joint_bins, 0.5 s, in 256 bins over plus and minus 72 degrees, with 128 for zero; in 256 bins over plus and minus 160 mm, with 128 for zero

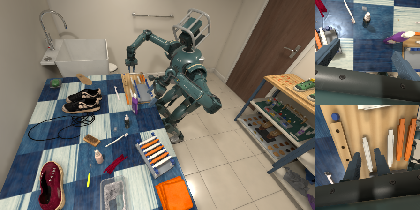R joints 107 51 -111 106 -82 80 -44, 448 -236 837, -1 0 -100, -100 -10 1, 29. L joints 94 83 -63 117 92 -89 24, 428 369 1015, 50 -8 -86, -18 -98 -1, 110. Torso joints 268. Base. Camera 622 1001 1594, -27 -67 -69, -96 28 10

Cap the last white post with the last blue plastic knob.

117 128 127 97 127 123 107 67 128 128 128 128 128 128 128 255 128 128 128 128
